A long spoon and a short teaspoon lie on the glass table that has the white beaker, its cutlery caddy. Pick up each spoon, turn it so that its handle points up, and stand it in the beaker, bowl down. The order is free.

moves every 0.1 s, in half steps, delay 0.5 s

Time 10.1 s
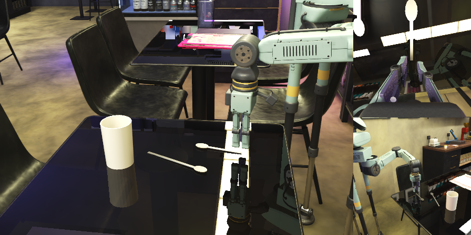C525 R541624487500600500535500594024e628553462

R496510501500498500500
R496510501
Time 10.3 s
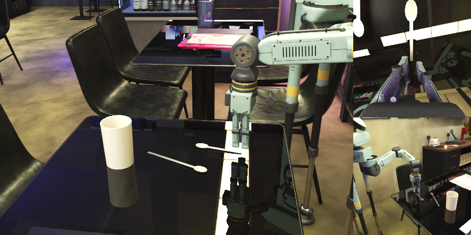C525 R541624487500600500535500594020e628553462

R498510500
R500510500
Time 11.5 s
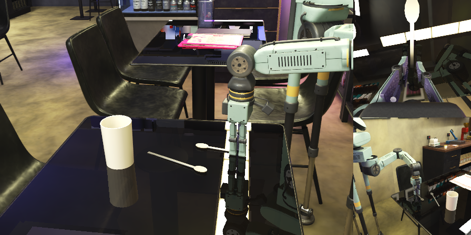C525 R539630487500600500535500594020e625557461

hold
hold
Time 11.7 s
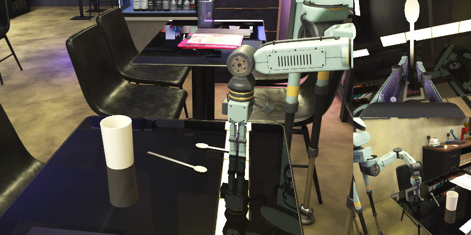C525 R539631487500600500535500594020e625556461

R500504500
R500506500500500500490
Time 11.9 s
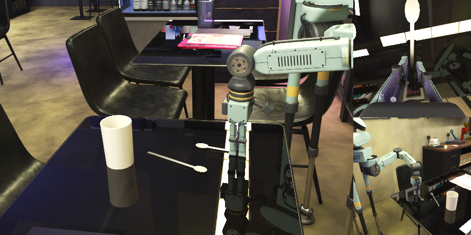C525 R539631487500600500535500594020e625556461

R500508500500500500490
R500508500500500500490
R498508498500500500491
R498508498500500500490
hold
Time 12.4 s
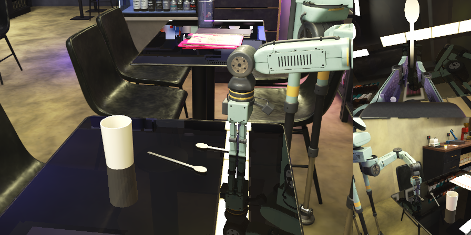C525 R539631487500600500535500594020e625556461

hold
hold
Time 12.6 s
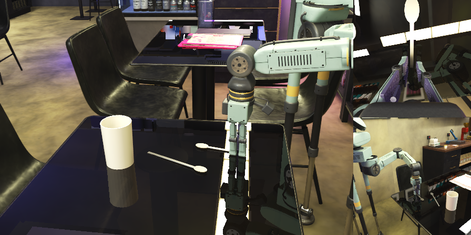C525 R539631487500600500535500594017e625556461

hold
R494486499
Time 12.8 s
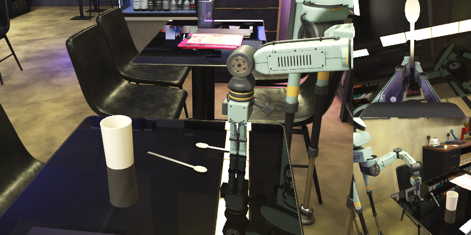C525 R539631487500600500535500594008e625556461

R488460498496504499500
R474432495486514500500
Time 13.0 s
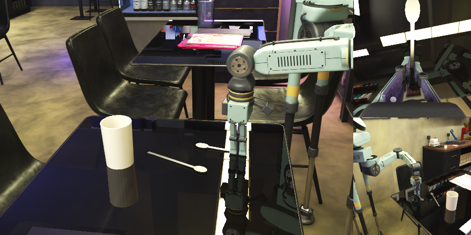C525 R539631487500600500535500594008e625556461

R461416493476526500500
R449416491470536499500
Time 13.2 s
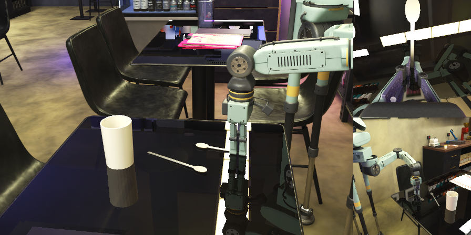C525 R539631487500600500535500594008e625556461

R439418489466540496500e427452509
R429422487465538494500e415468509
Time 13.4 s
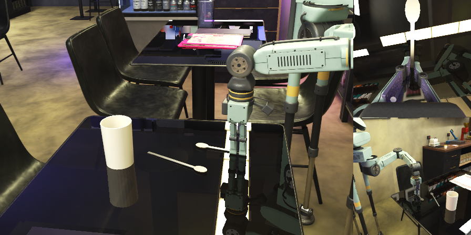C525 R539630487500600500535500594007e625556461

R424426484463538491500
R422436482465536490500
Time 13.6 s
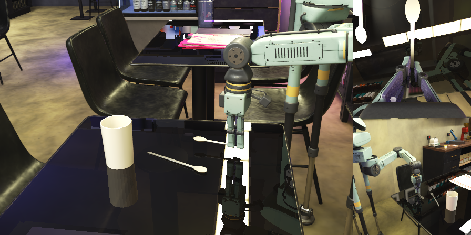C525 R536623487500600496539504592007e622552462

R416436481465534490500
R412442482466532488500e413472531
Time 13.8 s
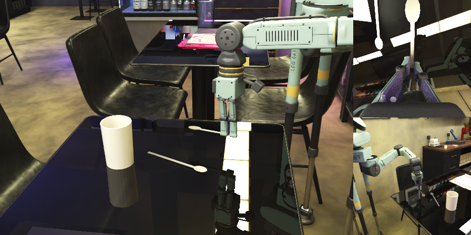C525 R531614486499599485550513585007e616546463

R412446482464532485500e413488529
R410448480464532483500
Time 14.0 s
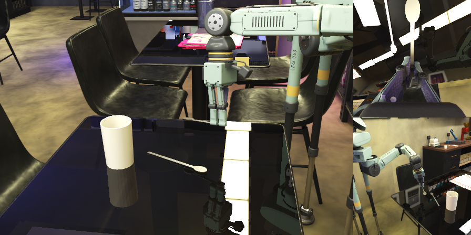C525 R526607485498597476560520578007e607542464

R412450478465530481500
R409450478463528479500
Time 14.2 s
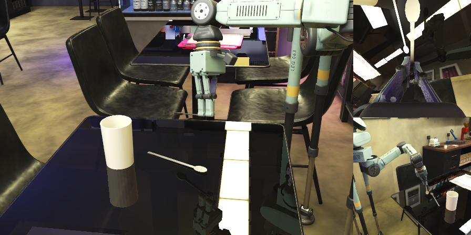C525 R518600483498593464570527566007e598537466

R406452479463528477500
R407458477462528473500
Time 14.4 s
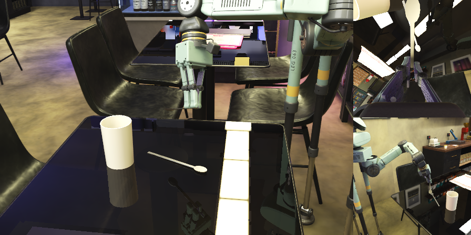C525 R506592481497587450581531550007e589534470

R407462477460526473500e424514547
R409472478461524471500
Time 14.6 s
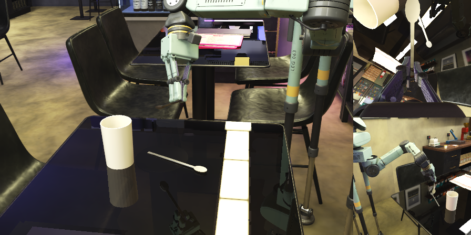C525 R497586479496580440588531536007e580533473

R416484479465522471500
R434492482473516479500
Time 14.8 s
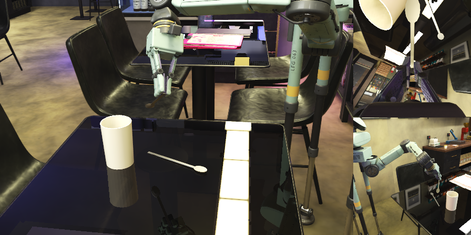C525 R487581476495572431593528523007e571530479

R455500488486508489500
R475504491
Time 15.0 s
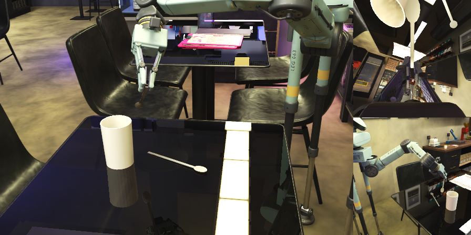C525 R478576474495563423597521511007e563529484

hold
hold
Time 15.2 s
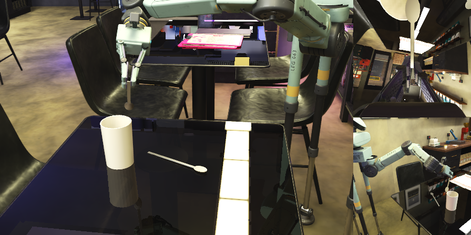C525 R468573472495552415599510500007e554532490

R500502498
R500506500
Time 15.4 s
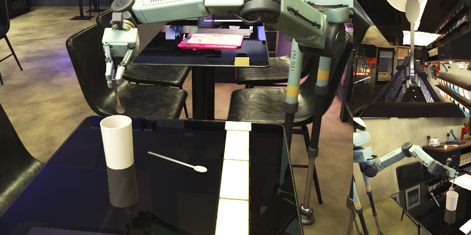C525 R460571470494544410600501494007e549534494

R501524504
R502542511
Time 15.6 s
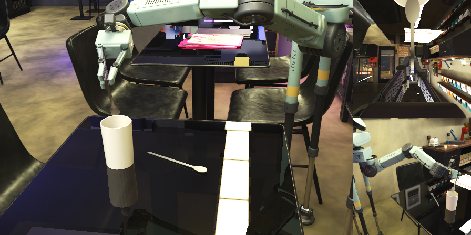C525 R458571470494542409600499493007e546535496

R502558513e490520498
R501566514e488524500
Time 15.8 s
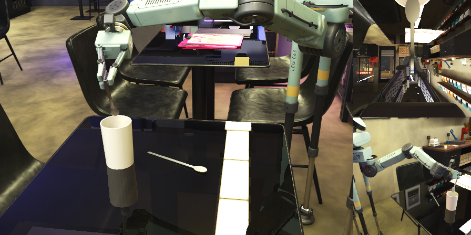C525 R457571469493542409600500492007e546535496

R501568516e488530498
R503570515e486534498
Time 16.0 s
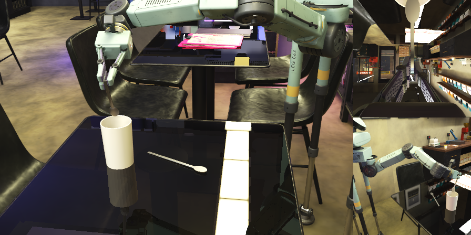C525 R457572469493542409600500492007e546535496

R501566514e488532498
R502558513e488530500
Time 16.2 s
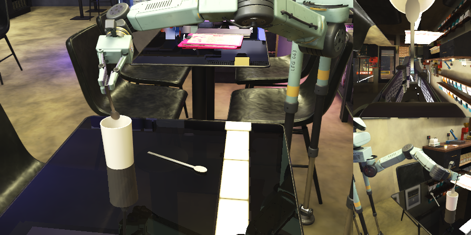C525 R457575470493542409600500492007e546537495

R500546510e489524502
R501536508
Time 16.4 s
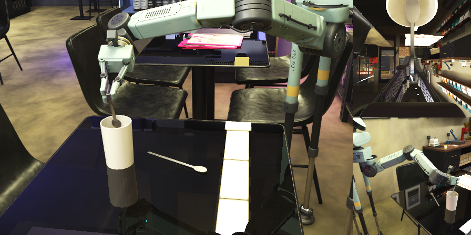C525 R458583472493541409600500492007e545539495

R501526506
R502520502500500500510
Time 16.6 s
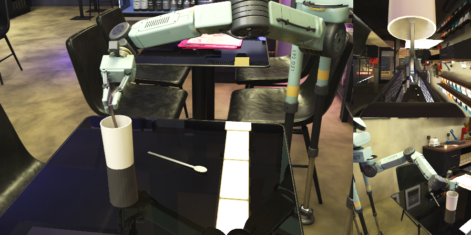C525 R458590473493542409600500492007e543543495

R500510500500500500506
hold
